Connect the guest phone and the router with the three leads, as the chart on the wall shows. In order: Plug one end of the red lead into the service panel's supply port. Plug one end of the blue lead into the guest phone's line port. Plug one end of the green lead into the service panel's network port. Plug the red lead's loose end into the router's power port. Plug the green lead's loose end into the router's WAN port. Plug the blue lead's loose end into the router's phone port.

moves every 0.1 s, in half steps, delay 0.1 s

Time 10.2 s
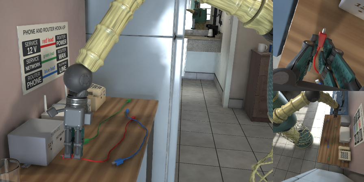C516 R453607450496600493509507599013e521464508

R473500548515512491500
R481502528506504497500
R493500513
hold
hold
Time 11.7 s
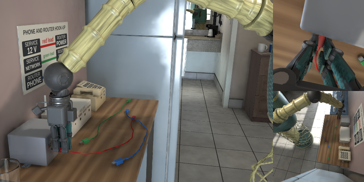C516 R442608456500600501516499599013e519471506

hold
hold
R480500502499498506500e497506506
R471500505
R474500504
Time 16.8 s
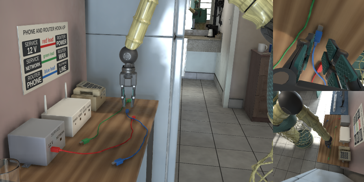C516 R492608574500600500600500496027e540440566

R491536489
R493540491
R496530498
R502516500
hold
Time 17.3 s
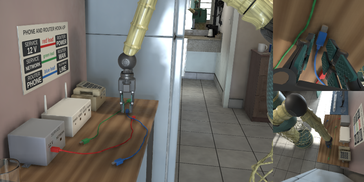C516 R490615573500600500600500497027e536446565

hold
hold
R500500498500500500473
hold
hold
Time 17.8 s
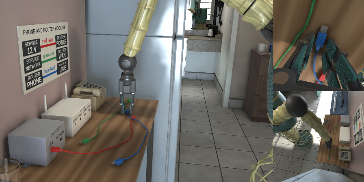C516 R491616573500600500600500497017e535447565

hold
hold
hold
R502468502
R507438507500496500500
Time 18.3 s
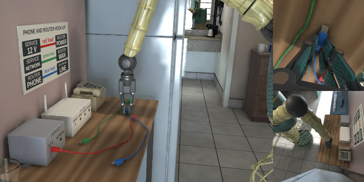C516 R491616573500600500600500497015e535447565

R531424515500482500500
R558432525500468500500
R577460539500458500500
R585492554500452498500e556478571
R573512575500450498500e552502591
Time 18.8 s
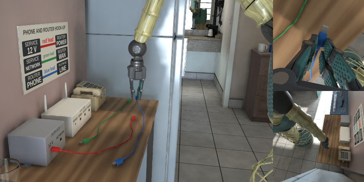C516 R506601582500600500596500527015e552432576

R552516593500450500500e551516599
R530518605500450500500
R514520608500450498500
R490520606500450498500
R465518593502450500500
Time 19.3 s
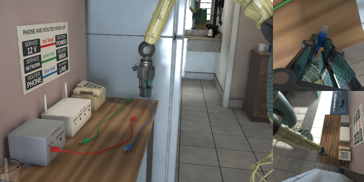C516 R512606609500600499574500568015e566440604

R432512558502452500500
R404504515502452500500e489556533
R396498474502450502500e471546509
R403496445502450502500e459536490
R413496426500454502500e452528475
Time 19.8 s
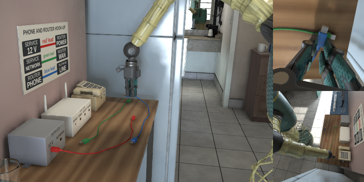C516 R490608612501600500535500594015e562453611

R423496421500460502500e452526471
R431498447500474502500
R441500482500488502500
R464500501
R486498499
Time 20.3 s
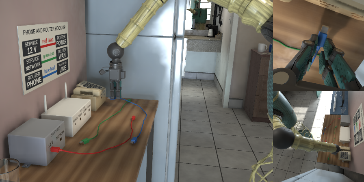C516 R474608602500600500515500599015e554459607

hold
R501496494500500500500
hold
R502502502
hold
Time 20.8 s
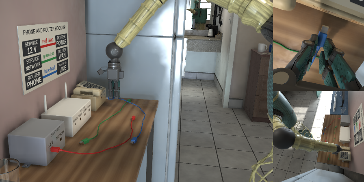C516 R473608601500600500515500599015e553460606

hold
hold
R489496491501500506500
R477496484501500510500
R475496486501500508500
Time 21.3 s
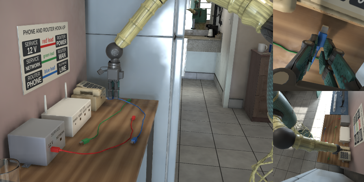C516 R470607600496600500515500599015e553459605

R480496494
R484498503
R486500505
R486500503
R484498501
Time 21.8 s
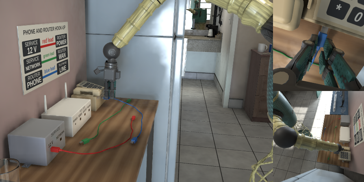C516 R467607600496600500515500599015e551461604

hold
R484498501
hold
R482498500
R486498499
R500498498e508494505
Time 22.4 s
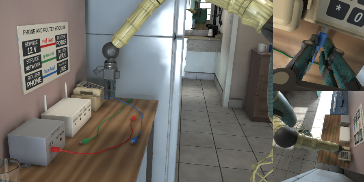C516 R467607600497600501515500599015e550461604

R514498495e513486507
R524498500e515488509
R527498509
R517498508
hold
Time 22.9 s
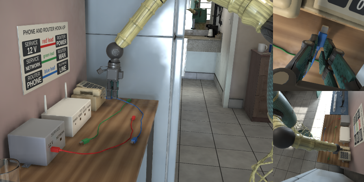C516 R471607600494600500515500599015e554458606

hold
hold
R493498493
R485500489
R483500490
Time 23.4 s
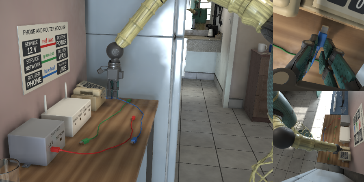C516 R470607600495600501515500599015e553459605

R486500497500500502500
R488498501
R488498503
R486498503
R484500503
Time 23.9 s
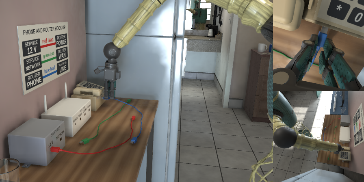C516 R467607599494600500515501599015e551460605

R488500503
hold
hold
R484500504502502502500
R471500505
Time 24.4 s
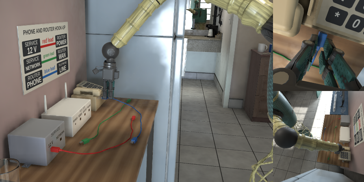C516 R465607600494600500515501599015e551461605

R475500506
R479500506502500504500
R479500506
R478500504
R480500504
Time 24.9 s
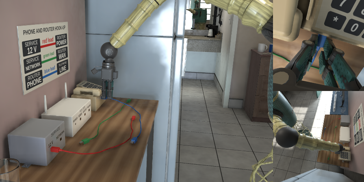C516 R464607600495600500515500599015e549463604

R492500503
R502500500502498504500
R504500500e507496507
R504498498500500500500e505502507
R504498500
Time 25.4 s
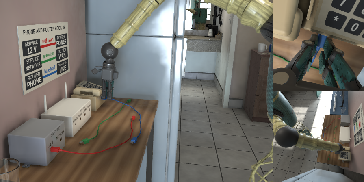C516 R464607600494600501515500599015e550462604

hold
R502498498500500500512
hold
R500498500
hold
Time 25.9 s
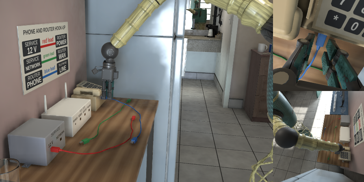C516 R464607600494600501515500599027e550462604

hold
hold
hold
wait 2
R518476496
R535454489502498500500
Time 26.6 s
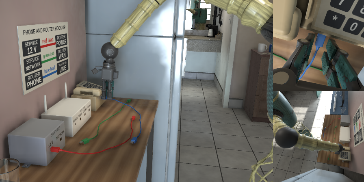C516 R464607600494600501515500599027e550462604

R537446467512492505500
R533452443524486506500e485408404
R519468423531482509500e462416372
R504480410535478509500e451436357
R499490403531474509500e451458359
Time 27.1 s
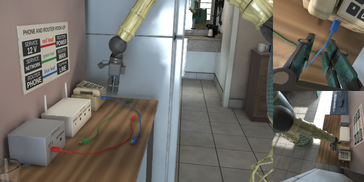C516 R472596584486597520502480598027e547439580

R497494403524474506500e457468353
R497496405516474503500e466476366
R494496397510472499500e478484393
R494494393504472496500e487490422
R494496391502472496500e492494437
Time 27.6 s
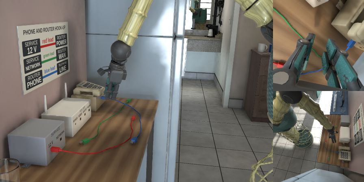C516 R471595560478593529481467592027e540434552

R492498393502470498500e493496445
R492500393502470496500
R492500395502472496500
R492500395500472496500e492504461
R492502395497472492500e490514501
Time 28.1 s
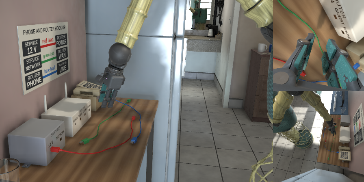C516 R469595529473593524454466582027e537433534

R492504397491472485500e484528547
R487510398486470477500e474554586
R485514398481470468500e464582609
R477526405479474466500e457606598
R463540422481480470500e452620566
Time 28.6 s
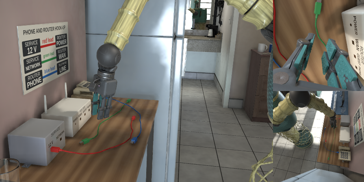C516 R466598501491599507429488569027e529450552

R457550448486486479500e455610532
R460550480e467578509
R472538499496498498500e482544500
R488516503
R496502502
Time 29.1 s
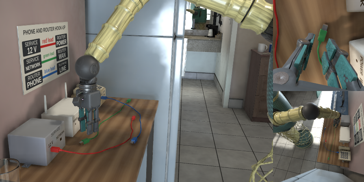C516 R457608495501600500424500565027e522468555

hold
hold
hold
R500520504500498500500
R499540506500496500500
R500544504500496500500
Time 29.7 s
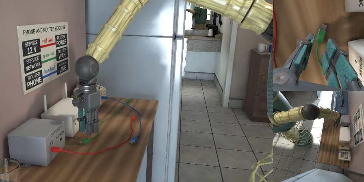C516 R457611495500600500423500564027e521471555

R500534502
R500518500
R502506498
hold
hold
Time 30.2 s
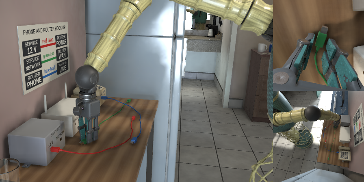C516 R457617495500600500422500563027e520474553

R500500500500500500473
hold
hold
hold
hold
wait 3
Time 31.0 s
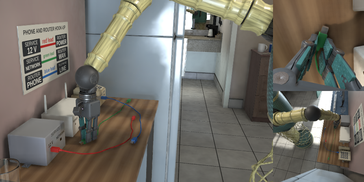C516 R457617495500600500422500563015e520474553

hold
hold
R504470498e509480511
R507440493500506500500e517460512
R513424473500520502500e519444492
R517430449500534500500
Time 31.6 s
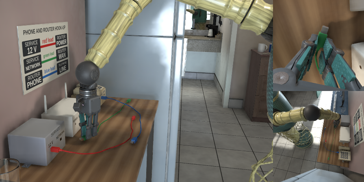C516 R458609495500600500425500566015e522466554

R516456419500542500500
R509486398500544500500
R506502390500546500500e489494399
R502500390500546500500e491500401
R498500391500546500500e493506401
